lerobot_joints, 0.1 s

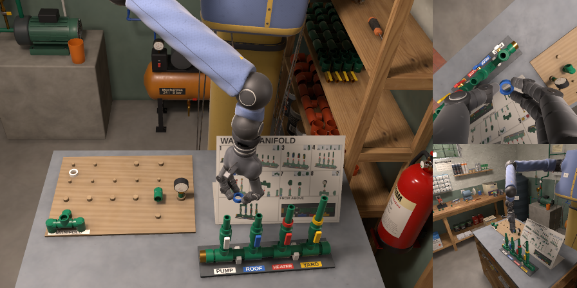R joints 98 14 -115 83 -67 11 -77, 844 -3 1071, -1 1 -100, -55 -83 0, 20, tips 0 -22 176, 15 21 177, -15 22 178. Torso joints 920. Base. Camera 1747 -44 2092, -73 -3 -68, -8 100 5
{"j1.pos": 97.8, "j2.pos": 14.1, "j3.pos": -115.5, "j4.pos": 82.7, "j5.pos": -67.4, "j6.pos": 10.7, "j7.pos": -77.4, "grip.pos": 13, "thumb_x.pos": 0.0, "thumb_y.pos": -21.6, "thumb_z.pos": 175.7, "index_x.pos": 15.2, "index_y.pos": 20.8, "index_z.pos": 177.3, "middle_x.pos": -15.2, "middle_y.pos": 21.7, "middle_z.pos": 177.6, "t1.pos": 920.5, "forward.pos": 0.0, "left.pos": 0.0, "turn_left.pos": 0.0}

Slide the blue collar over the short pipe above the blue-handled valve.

{"j1.pos": 97.9, "j2.pos": 10.0, "j3.pos": -114.8, "j4.pos": 77.5, "j5.pos": -68.6, "j6.pos": 12.9, "j7.pos": -77.9, "grip.pos": 3, "thumb_x.pos": 0.0, "thumb_y.pos": -13.3, "thumb_z.pos": 172.8, "index_x.pos": 15.2, "index_y.pos": 14.7, "index_z.pos": 175.2, "middle_x.pos": -15.2, "middle_y.pos": 14.4, "middle_z.pos": 175.5, "t1.pos": 920.4, "forward.pos": 0.0, "left.pos": 0.1, "turn_left.pos": 0.0}
